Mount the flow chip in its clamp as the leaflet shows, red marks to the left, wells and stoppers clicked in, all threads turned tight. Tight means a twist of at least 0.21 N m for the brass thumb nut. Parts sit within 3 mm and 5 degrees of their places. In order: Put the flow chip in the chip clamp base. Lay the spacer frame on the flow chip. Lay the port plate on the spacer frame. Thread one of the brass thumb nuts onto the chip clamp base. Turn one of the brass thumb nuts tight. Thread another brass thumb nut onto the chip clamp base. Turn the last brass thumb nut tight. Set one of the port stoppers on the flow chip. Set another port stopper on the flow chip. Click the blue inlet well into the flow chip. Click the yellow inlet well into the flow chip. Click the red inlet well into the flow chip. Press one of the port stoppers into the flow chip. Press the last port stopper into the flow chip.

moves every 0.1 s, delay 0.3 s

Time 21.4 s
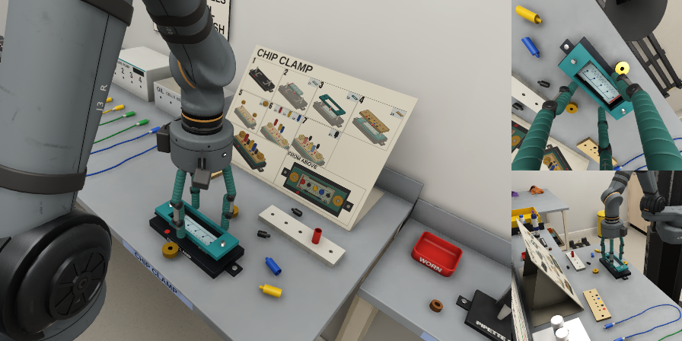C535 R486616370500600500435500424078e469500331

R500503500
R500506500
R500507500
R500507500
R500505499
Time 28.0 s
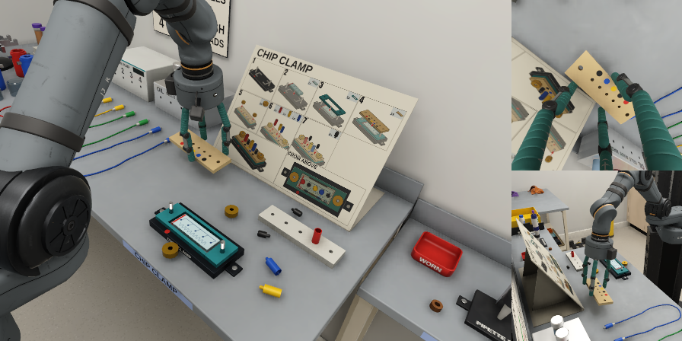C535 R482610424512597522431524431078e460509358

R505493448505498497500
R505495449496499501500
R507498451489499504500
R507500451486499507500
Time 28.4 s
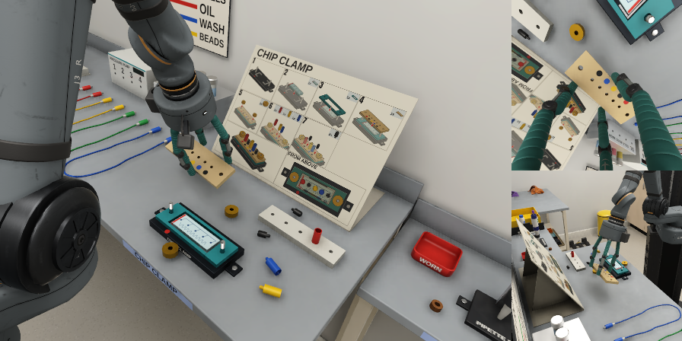C535 R484604399520591537437541434078e458496332

R505501453485499509500
R505504454485498509500
R504507461485498508500
R504510469485499508500
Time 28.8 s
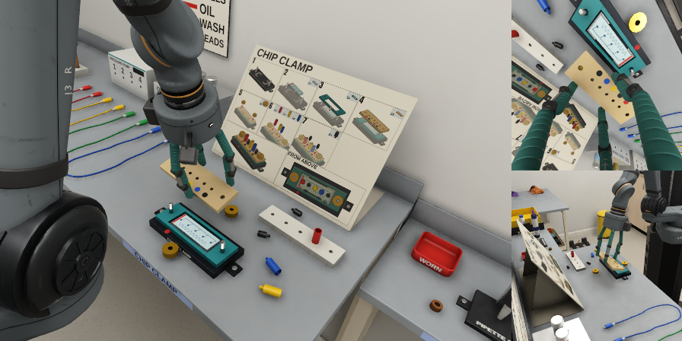C535 R487603379511598519435522428078e462494321

R502512482488499506500
R501513492493500503500
R500509498497500501500
hold
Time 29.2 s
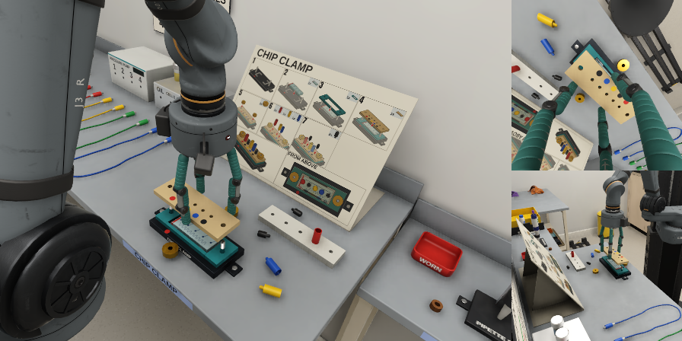C535 R488608367500600501435501424078e467496323

hold
hold
hold
R500501500
R500502500
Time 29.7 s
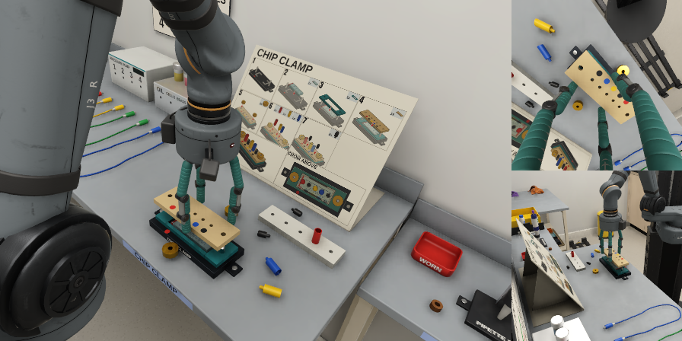C535 R488609367500600500435500424078e468497326

R500505500
R500507500
R500507500
R500507500
R500507500
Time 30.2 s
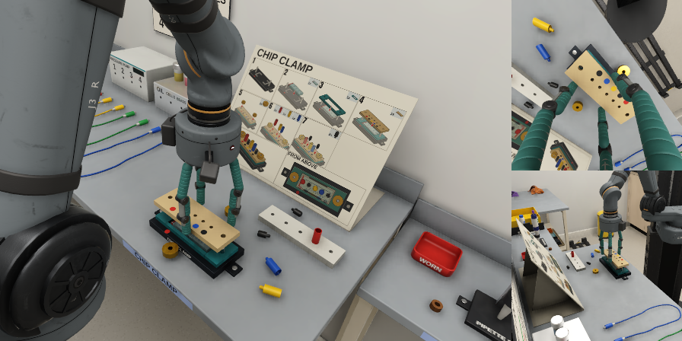C535 R489612367500600500435500424078e469498327

R500507500
R500506500
R500504500
R500503500
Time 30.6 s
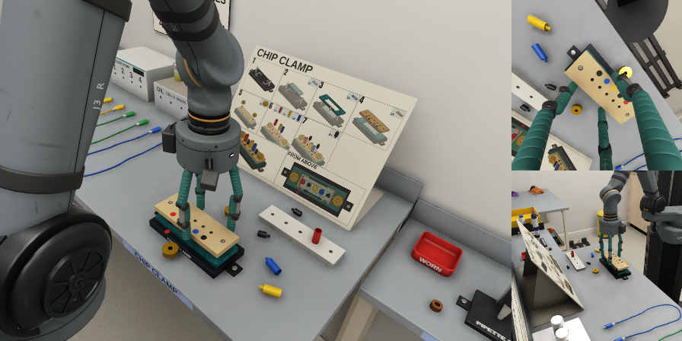C535 R489615367500600500435500424078e470499329

R500502500
R500501499
hold
R500500500
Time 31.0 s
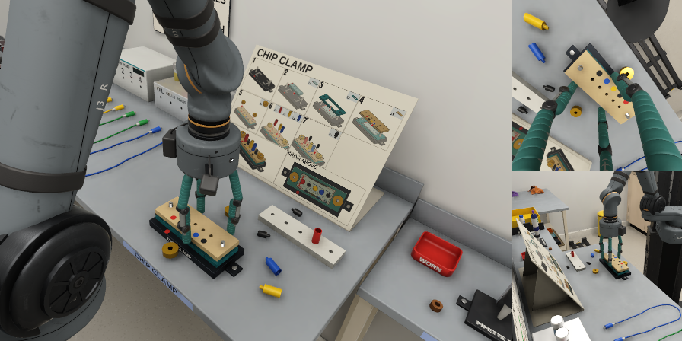C535 R489616367500600500435500424078e470500330

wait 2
R500501500
R500503499
R500504499
R500503500500500500516
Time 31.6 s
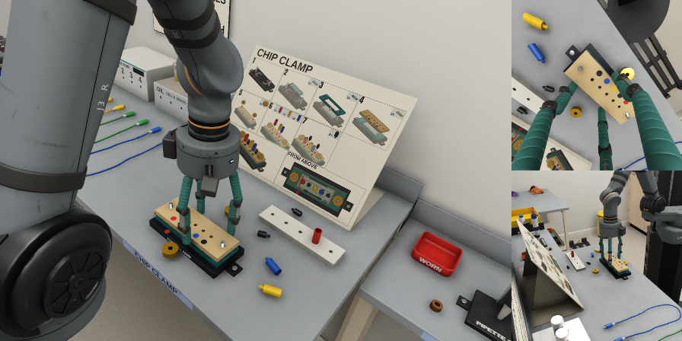C535 R489617367500600500435500424078e470500330

hold
hold
hold
R500500500
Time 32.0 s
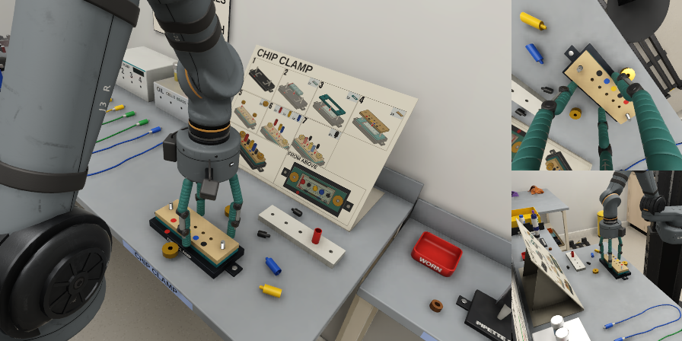C535 R489618367500600500435500424086e471500331

hold
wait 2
R497487498501500499500
R492475494503500498460
R478478481508500494460
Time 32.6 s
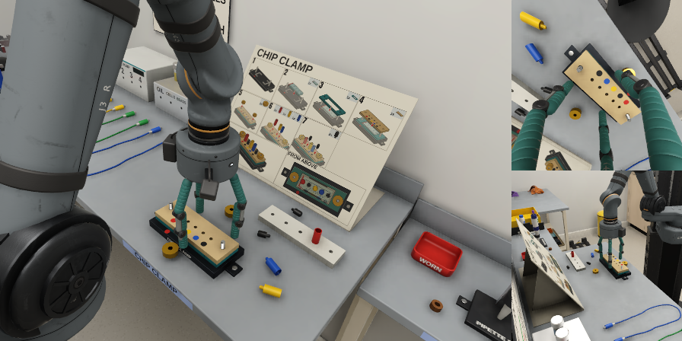C535 R489618367500600500435500424095e471500331

R465491469510500492460e473484446
R463502470503500498500e485493466
R471509477493500506500
R483515488489500508460
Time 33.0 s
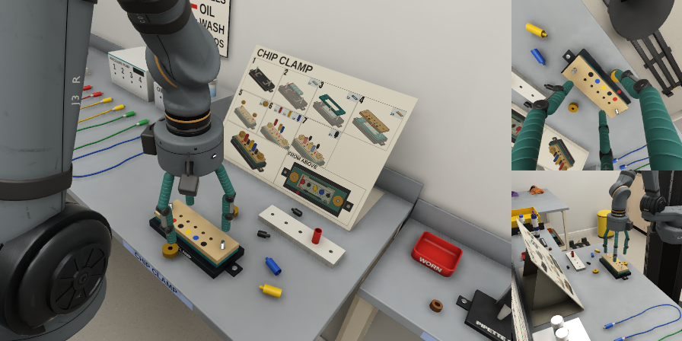C535 R479610360509599510435514425095e461493314

R493515496492499507463
R498510498
hold
R500500500
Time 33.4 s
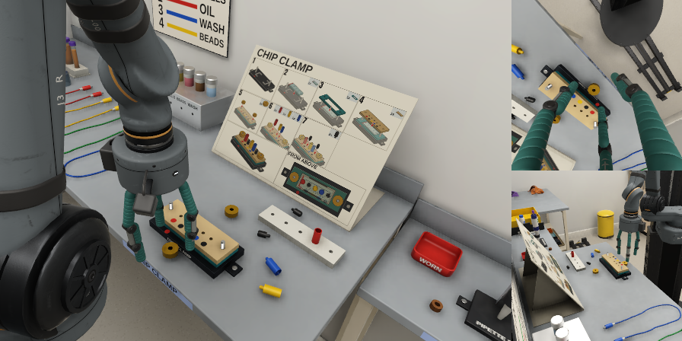C535 R471616354500600500435501424064e461494317

hold
hold
hold
R499504503
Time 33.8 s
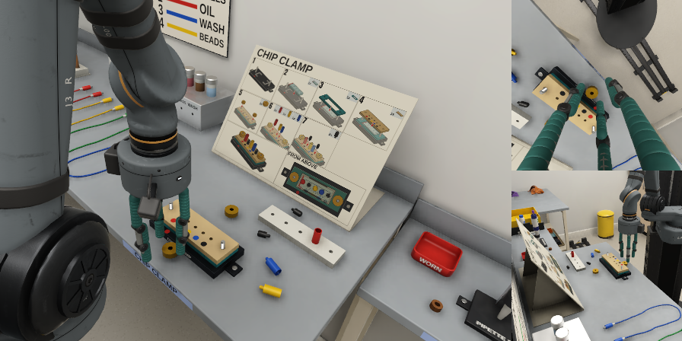C535 R471616354500600500435500424049e462495318

R499508505
R499513504
R500516501
R500513500
R500507500500500500489
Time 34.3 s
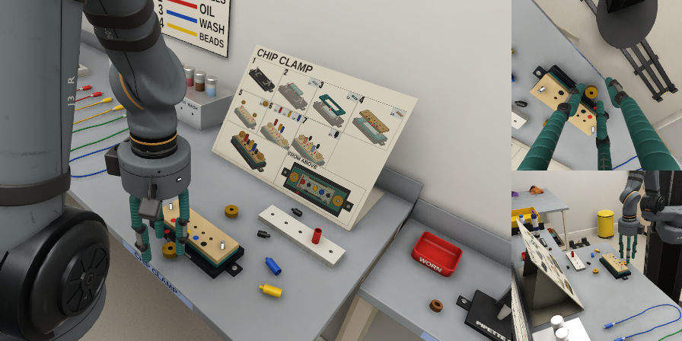C535 R471619355500600500435500424049e463496323

R501503501
R502501502
hold
hold
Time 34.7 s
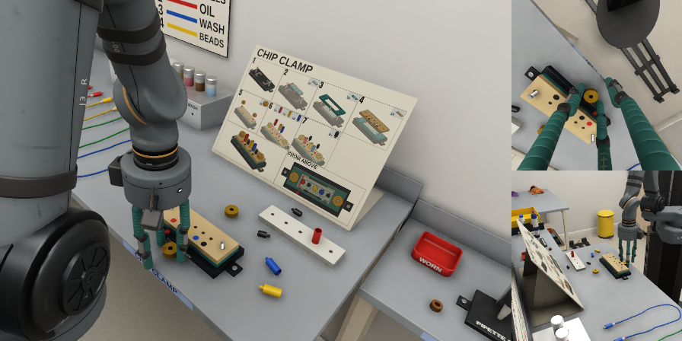C535 R471623355500600500435500424043e464498327

hold
R500500500500500500491
hold
hold
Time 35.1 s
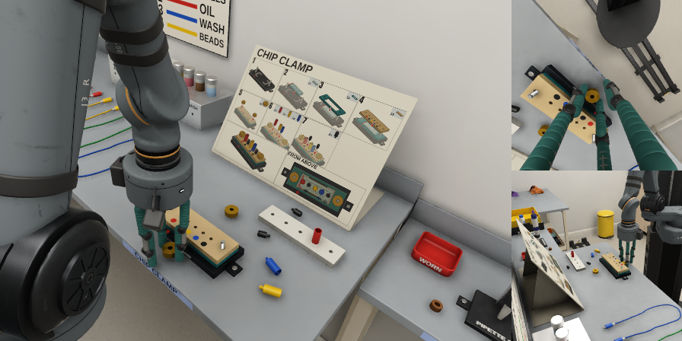C535 R471623356500600500435500424038e464498327

hold
hold
R500500500500500500504
hold
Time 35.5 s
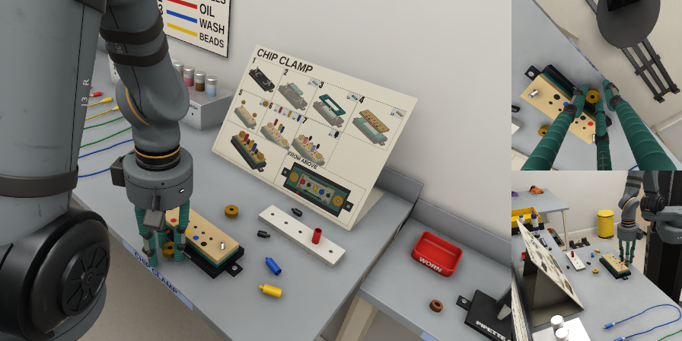C535 R471623356500600500435500424034e464498327

hold
hold
hold
hold
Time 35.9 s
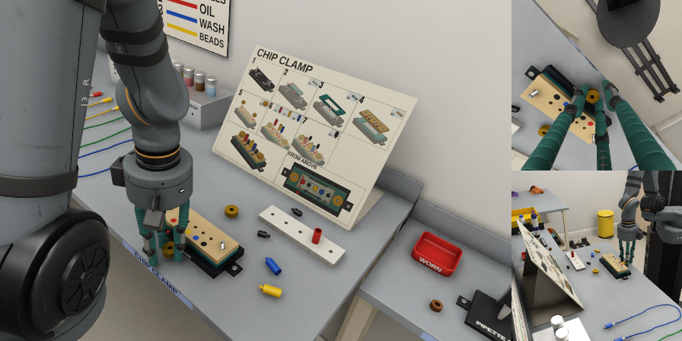C535 R471623356500600500435500424034e464498327

hold
hold
hold
hold
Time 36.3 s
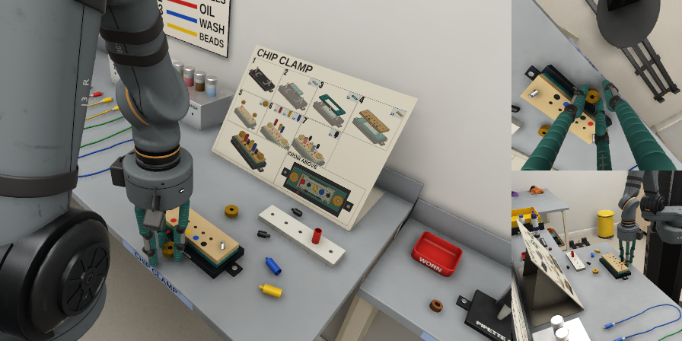C535 R471623356500600500435500424033e464498327

hold
hold
hold
hold
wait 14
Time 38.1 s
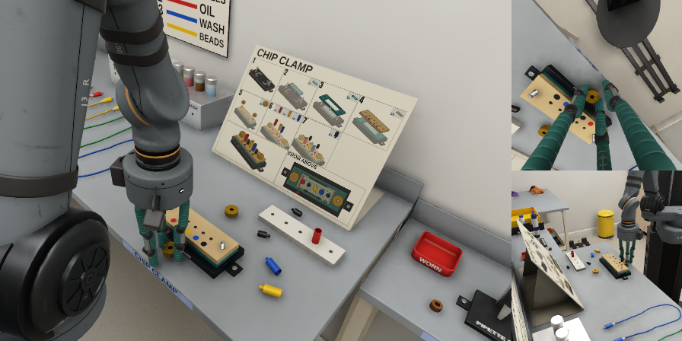C535 R471623356500600500435500424033e464498327

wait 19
R498499497
R497499494
R496499493
R497500494500500500510e501501492
R498501496500500500508
hold
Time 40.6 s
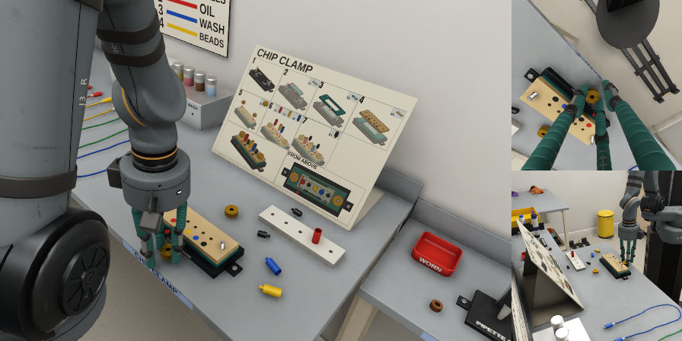C535 R470623354500600500435500424033e463497325

hold
hold
R502500503
R504500505500500500496
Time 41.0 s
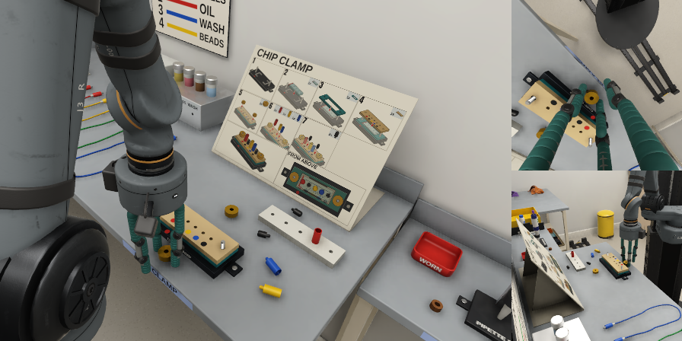C535 R469623353500600500435500424041e464498324

R505500506
R504500506
hold
R501500501
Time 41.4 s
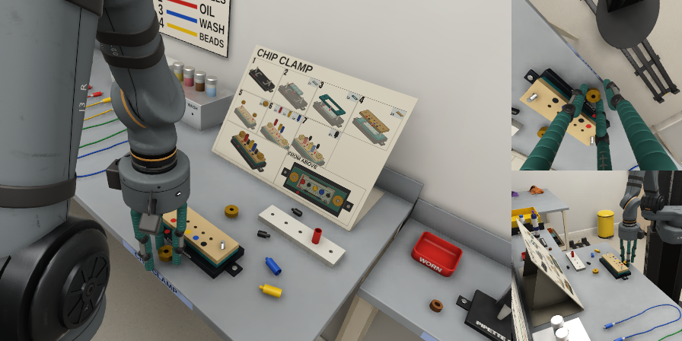C535 R471623355500600500435500424037e464498325

hold
R501500500500500500484
R500500500
hold
hold
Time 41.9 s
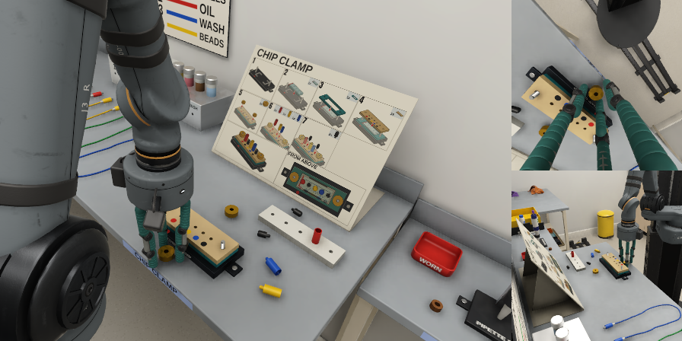C535 R472623355500600500435500424037e465498325

hold
hold
R500500500500500500493
hold
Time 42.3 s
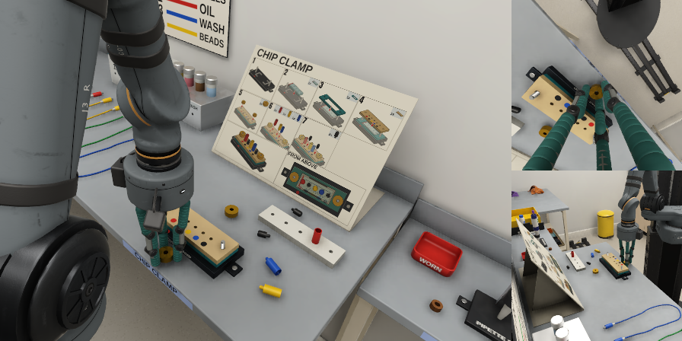C535 R472623355500600500435500424027e465498325

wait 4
R500487501504487497500
R499473503509472493500
R498464510511461489500
R497463521510457487500
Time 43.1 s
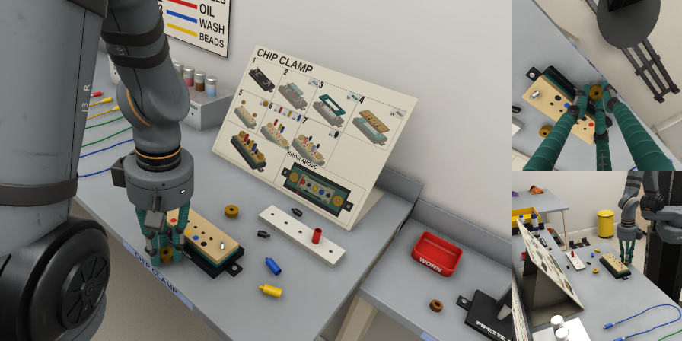C535 R472621356501600502441503419027e464497323

R496470533502456490500
R496481539494458494500
R497491539489459498500
R497500533487460502500
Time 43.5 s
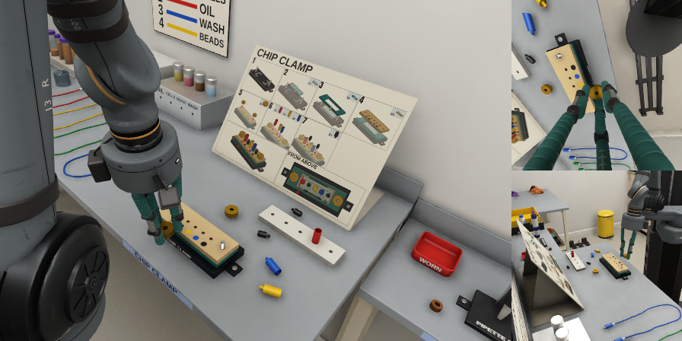C535 R471608362511598519492520402027e459493308

R498506526488464504500
R499511516492473503500
R500511506496484502500
hold
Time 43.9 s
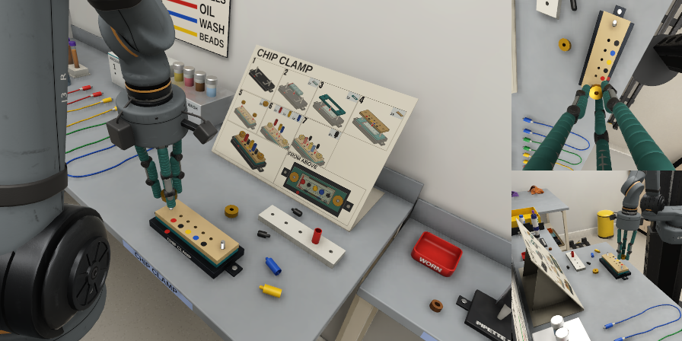C535 R470605377503600506549503413027e461497327

R500501499
R500500500
hold
hold
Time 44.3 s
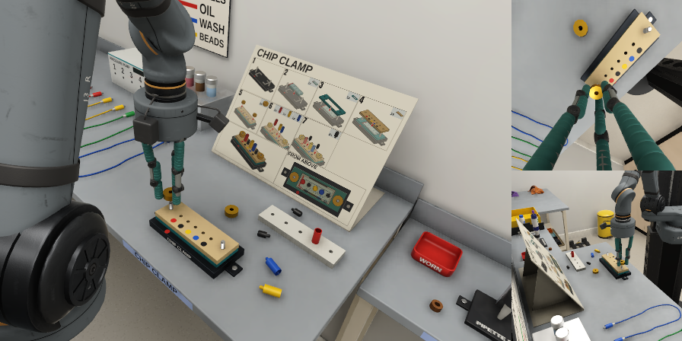C535 R470608379500600500565500424027e462499332

hold
R500500499500495500500
R500501499500490500500
R500501499500488500500
R500502499500489500500
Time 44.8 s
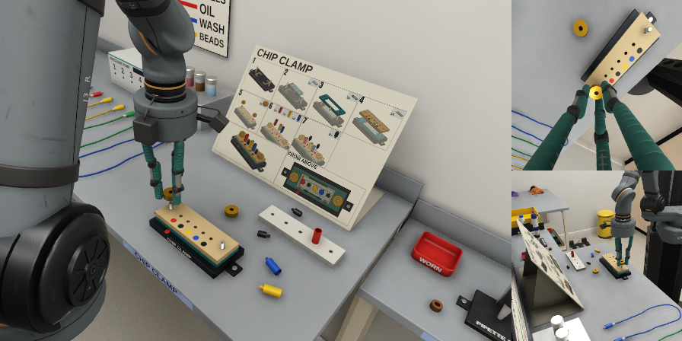C535 R470609379500600500566500425027e462499332

R500503500500493500500
R500504500
R500504500
R500504500
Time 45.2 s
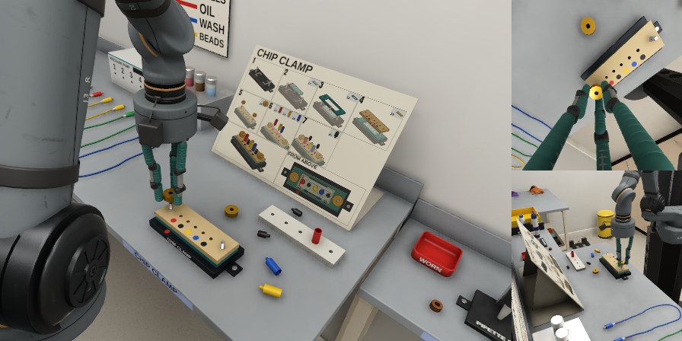C535 R470610379500600500578500437027e462500332

R500504500
R500503500
R500502500
hold
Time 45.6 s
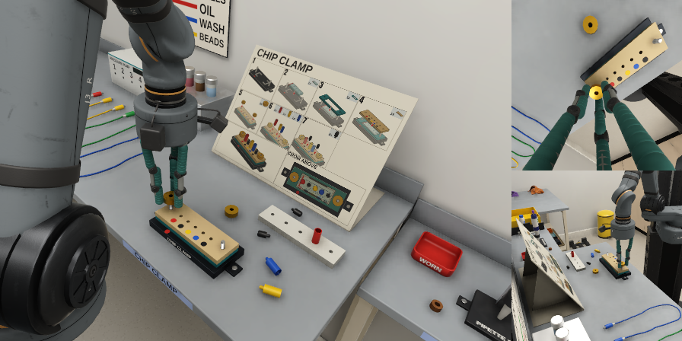C535 R470611379500600500578500437027e462500333

hold
hold
R500502500
R500505500500504500500
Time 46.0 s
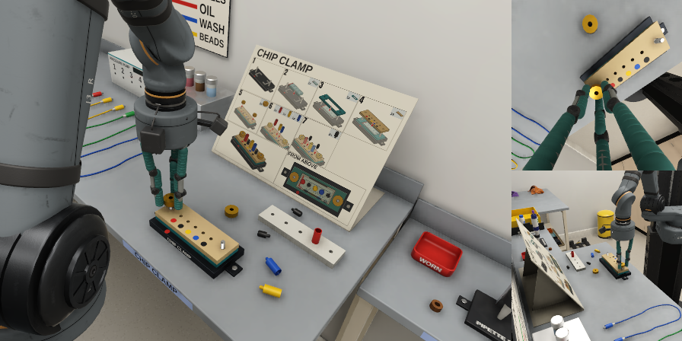C535 R470612379500600500578500437027e462500333

R500505500500525500500
R500503500500547500500e501502501
R501501500500557500500
R501501500500559500500
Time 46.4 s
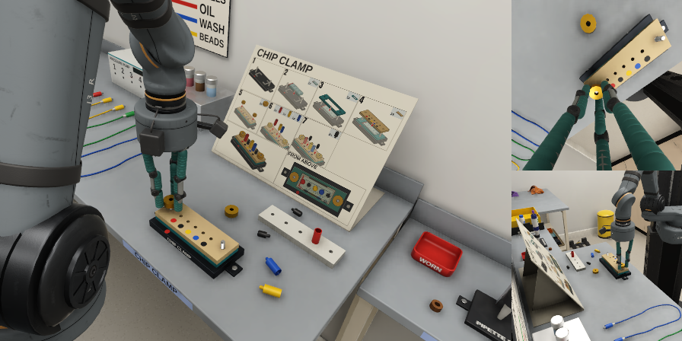C535 R470614379500600500560500420027e462501334

R501501500499560500500
R501501500499560500500
R501501500499560500500
R501501500499559500500
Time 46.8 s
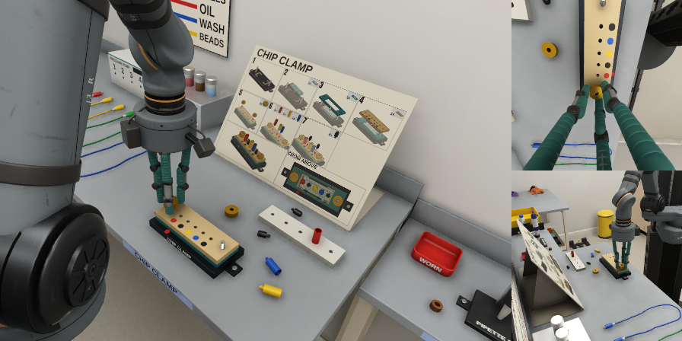C535 R470614379500600500487500401027e462501335

R501501500499560500500e501501501
R501501500499560500500
R501501499500560500500
R501501499500559499500
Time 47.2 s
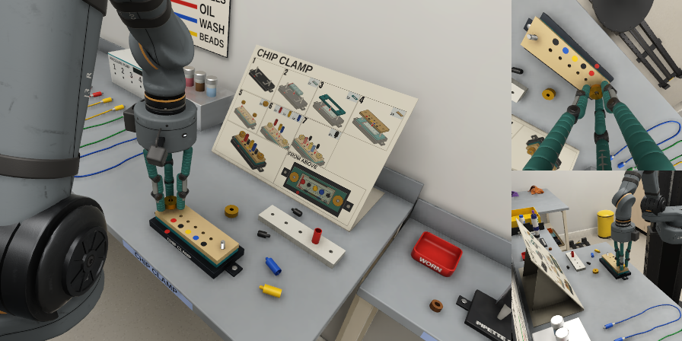C535 R470614379500600500415500447027e461500335

R501501499499559500500
R501501499499560500500
R501501499499561500500
R501501499499560500500
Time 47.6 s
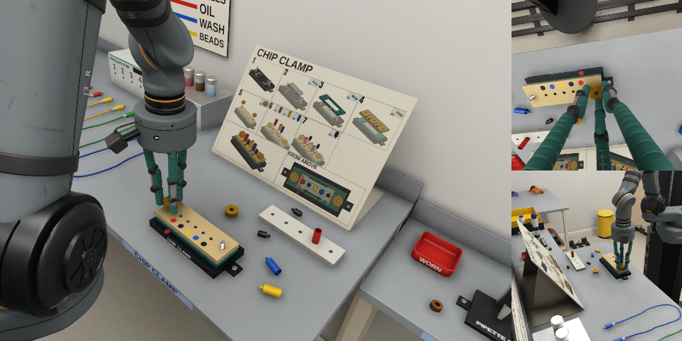C535 R470614379500600500405500533027e461499336

R501501499499559500500e499500502
R500501499499559500500
R500501499499560500500
R500501499499561500500
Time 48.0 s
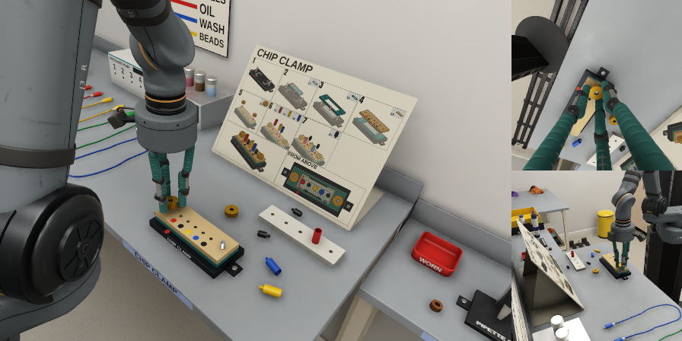C535 R470614379500600500476499597027e460499337

R500501499499561500500
R500501500499559500500e499500503
R500501500499559500500
R500501500499560500500
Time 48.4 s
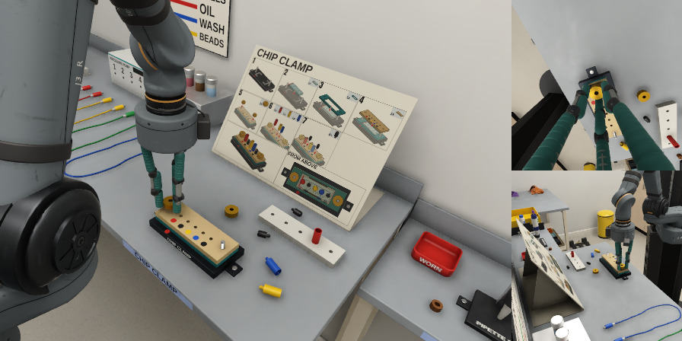C535 R470614379500600500561500579027e458498338

R500501500499561499500
R500501500499556500500
R500501500499535500500
hold
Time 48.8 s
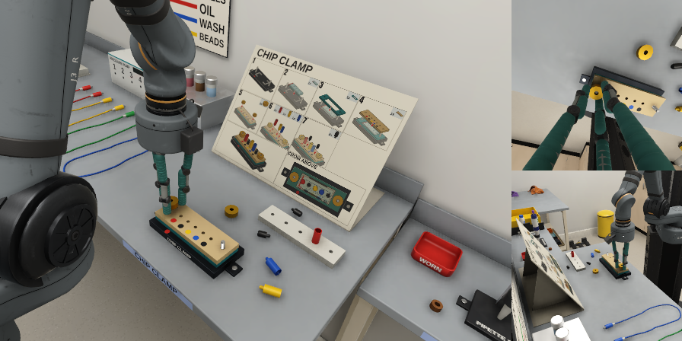C535 R470614379500600500599500513027e457497339

hold
R500501500500500500500
hold
hold
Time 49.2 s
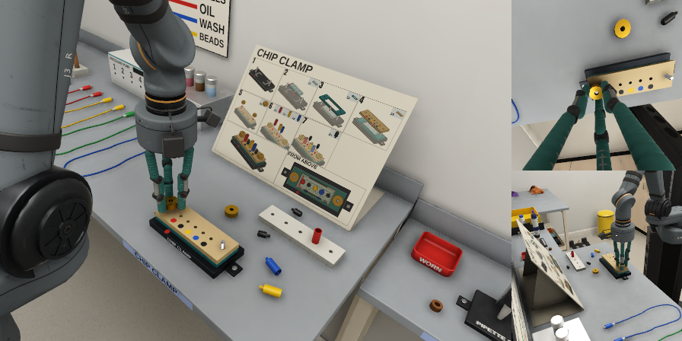C535 R470614379500600500598500482027e456497340

R500501500500474500510
R500501500500449500500
R500501500500440500500
R500500501500440500500e507503496
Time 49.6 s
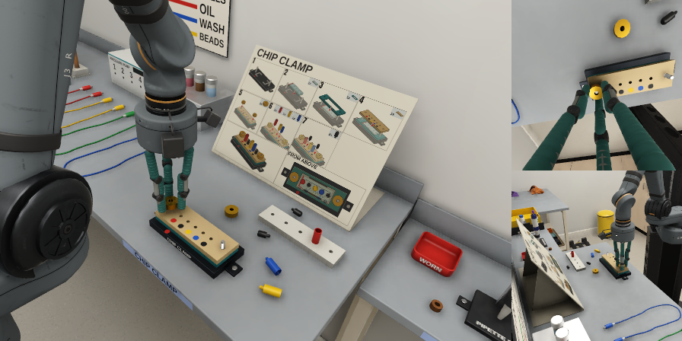C535 R470614379500600500600500496029e456497339

R500500501500440500500
R501500500500440501500
R500500500500440501500
R500500500501440501500
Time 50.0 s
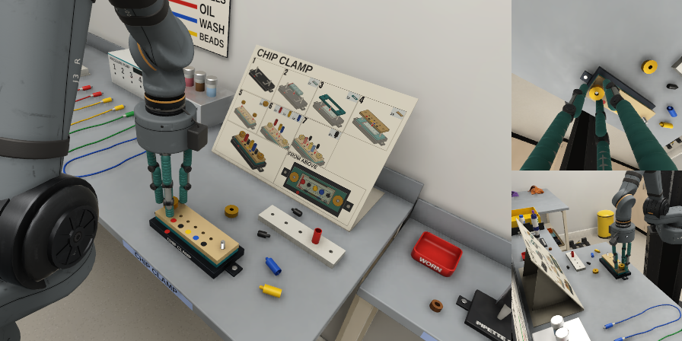C535 R470614379500600500557500582037e458498338

R500500500501441501500
R500500500500440500500
R500500500500440500500
R500500500500440500500
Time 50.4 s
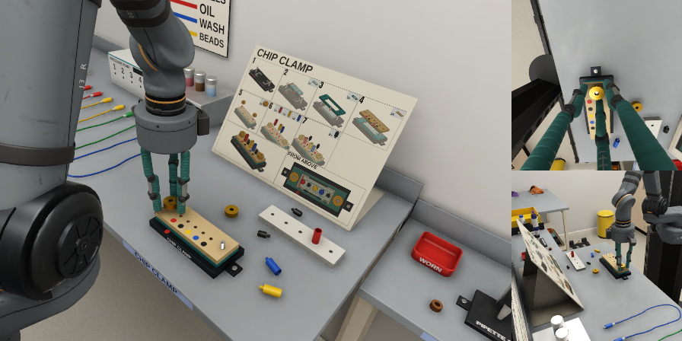C535 R470614379500600500483500598037e460499337

R500500500500439501500
R500500500500440501500
R500500500500440500500
R500500500500440500500
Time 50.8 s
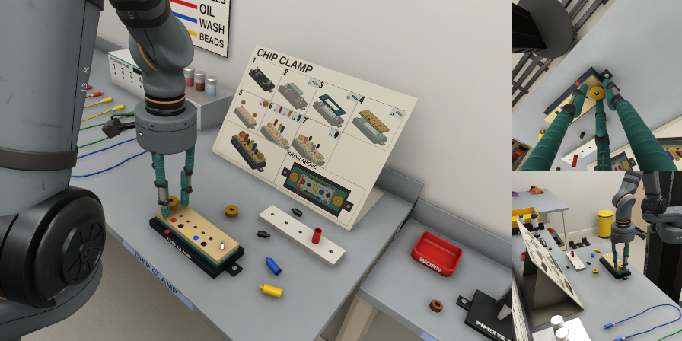C535 R470614379500600500412500547037e460499337

R500500500500440500500
R500500500500440501500e504503496
R500500500500440501500
R500500500500439500500
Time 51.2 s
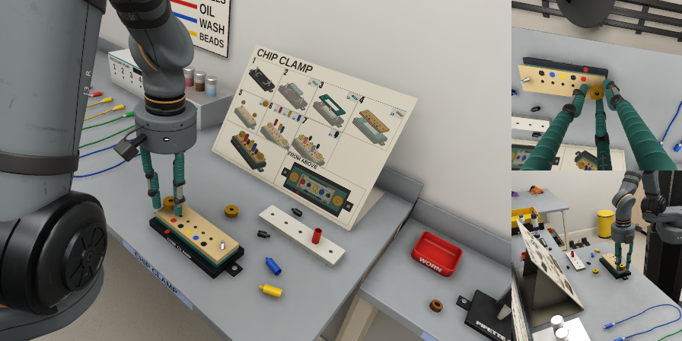C535 R470614379500600500408500460037e461500336

R500500500500440500500
R500500500500440500500
R501500500500439501500
R500500500500448501483
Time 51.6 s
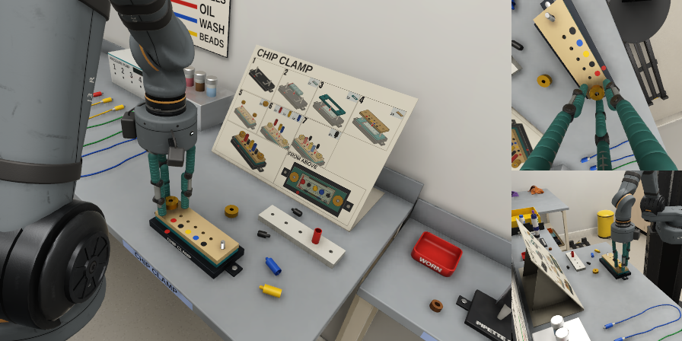C535 R470614379500600500473500404037e462501335

R500500500500490500500
R500500500500534499500
R500500500500556499500
R500500499500561500500e501500499
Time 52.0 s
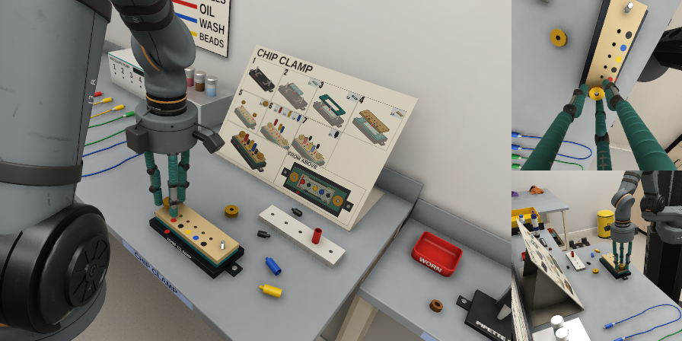C535 R470614379500600500532500405030e462501335

R500500499500561500500
R500500499500560500491
R500500500499560500500
R500500500499561500500
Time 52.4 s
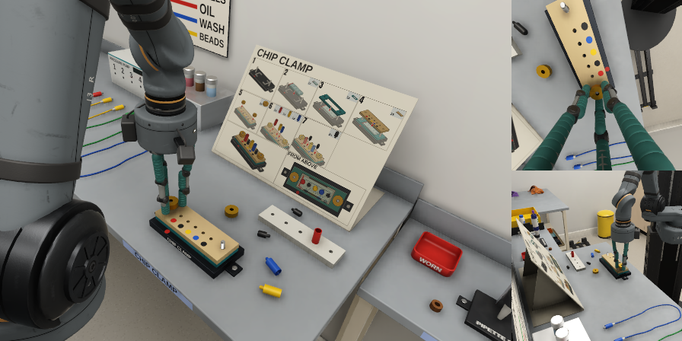C535 R470614379500600500440500420027e462501335

R500500500500561500500
R500500500500561500500
R500500500500560500500
R500500500500560500500e500500500
